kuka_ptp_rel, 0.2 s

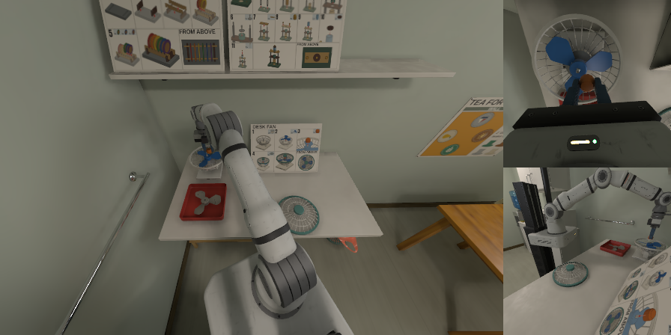R joints -3 57 56 0 67 -159, 770 40 177, 0 -1 -100, -30 -95 1, 28. Torso joints 536. Base. Head -24 46. Camera -2 117 789, 64 -28 -72, -41 -91 0

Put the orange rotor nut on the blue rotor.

PTP_REL {A1 -0.89, A2 3.10, A3 -5.32, A4 -0.11, A5 2.43, A6 -5.33}
GRIP(0.4)
